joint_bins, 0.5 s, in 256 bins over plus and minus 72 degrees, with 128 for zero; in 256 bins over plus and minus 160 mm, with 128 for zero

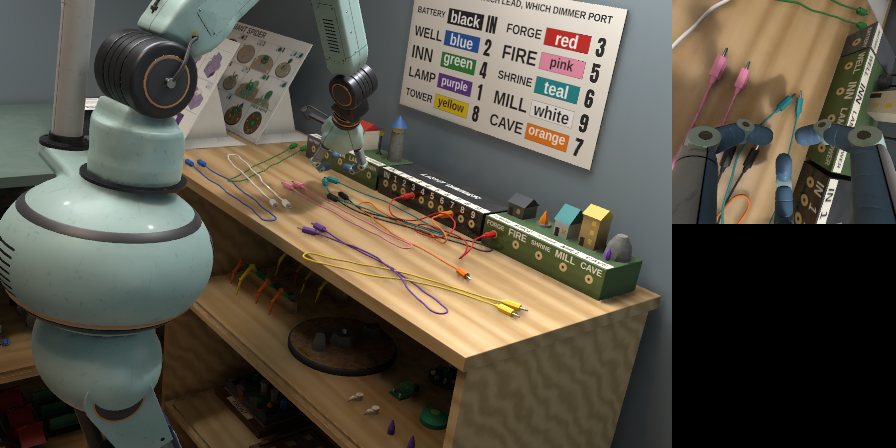R joints -12 37 112 -95 -25 109, 513 226 64, 27 51 -82, 95 -2 30, 27, tips 0 -21 133, 19 11 133, -19 11 133. Torso joints 311. Base. Camera -437 -1158 539, 54 77 -34, 84 -54 11

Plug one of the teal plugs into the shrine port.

125 135 123 129 129 126 49 128 128 128 128 128 128 128 128 128 128 128 128 128
